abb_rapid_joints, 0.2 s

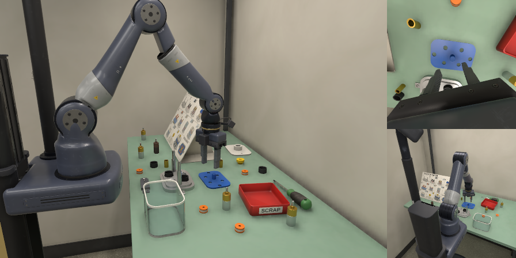R joints -4 43 95 0 43 -25, 491 33 892, 0 0 -100, 48 -88 0, 52. Torso joints 540. Base. Camera 212 -858 1276, 23 94 -27, 97 -23 0
MoveAbsJ [-4.2,42.8,94.6,0.1,42.6,-24.7], vmax, fine, tool0;
g_MoveTo 51.8;
Set_torso [540.3];
Set_base [0.0,0.0,0.0];

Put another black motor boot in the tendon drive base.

MoveAbsJ [-4.2,48.1,83.8,0.4,47.8,-18.4], vmax, fine, tool0;
Set_base [0.0,0.1,0.0];
